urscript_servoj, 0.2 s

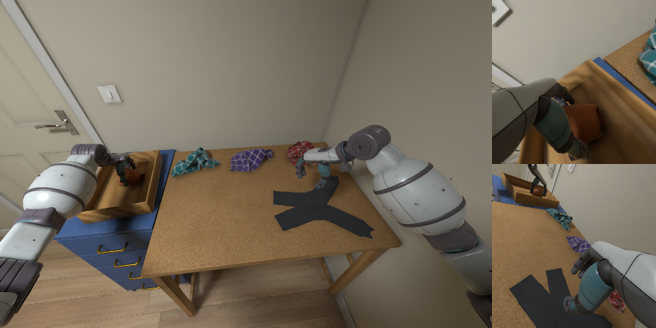R joints 37 47 -12 115 60 -80 -5, 635 -303 994, 0 0 -100, 82 57 0, 55, tips 21 20 153, 30 96 155, 6 96 154. L joints 59 37 -25 60 39 -57 7, 887 514 852, 0 1 -100, -99 -11 0, 99, tips 21 2 153, 30 -117 155, 5 -117 155. Torso joints 523. Base. Head -6 41. Camera 168 -8 1505, 75 -8 -66, -10 -99 0
servoj([0.6393, 0.8289, -0.2103, 2.0140, 1.0403, -1.3891, -0.0809]) # right
rq_move(137) # right
set_thumb([0.021, 0.020, 0.153]) # right
set_index([0.030, 0.096, 0.155]) # right
set_middle([0.006, 0.096, 0.154]) # right
servoj([1.0338, 0.6516, -0.4426, 1.0421, 0.6874, -0.9963, 0.1169]) # left
rq_move(44) # left
set_thumb([0.021, 0.002, 0.153]) # left
set_index([0.030, -0.117, 0.155]) # left
set_middle([0.005, -0.117, 0.155]) # left
set_torso([0.523])
set_base([0.000, 0.000, 0.0000])
set_head([-0.1009, 0.7204])

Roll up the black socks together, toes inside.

servoj([0.6384, 0.8286, -0.2109, 2.0125, 1.0399, -1.3884, -0.0818]) # right
rq_move(136) # right
set_index([0.030, 0.095, 0.155]) # right
servoj([1.0556, 0.6809, -0.4479, 1.1051, 0.6978, -1.0665, 0.1341]) # left
rq_move(43) # left
set_thumb([0.021, 0.001, 0.153]) # left
set_index([0.030, -0.116, 0.155]) # left
set_middle([0.005, -0.116, 0.155]) # left
